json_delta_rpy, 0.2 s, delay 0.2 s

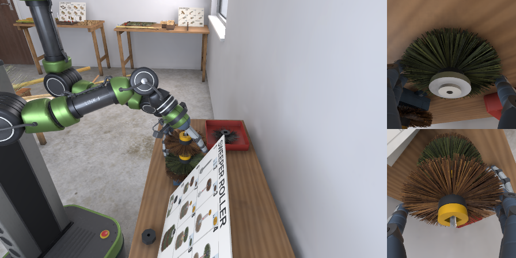R 593 167 171, 13 38 -92, -95 33 0, 126, tips 0 -76 145, 12 76 146, -12 75 146. L 517 314 17, 34 -15 -93, 41 91 0, 126, tips 0 76 144, 12 -75 145, -12 -75 145. Base. Camera 802 -397 601, -26 80 -54, 94 33 3

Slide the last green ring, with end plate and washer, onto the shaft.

{"right": {"position": {"x": -0.4, "y": -0.1, "z": -8.6}, "grip": 0.94}, "left": {"grip": 0.93, "thumb": {"thumb_x": 0.0, "thumb_y": -12.2, "thumb_z": 2.8}, "index": {"index_x": 0.0, "index_y": 8.9, "index_z": 2.4}, "middle": {"middle_x": 0.0, "middle_y": 9.0, "middle_z": 2.5}}}
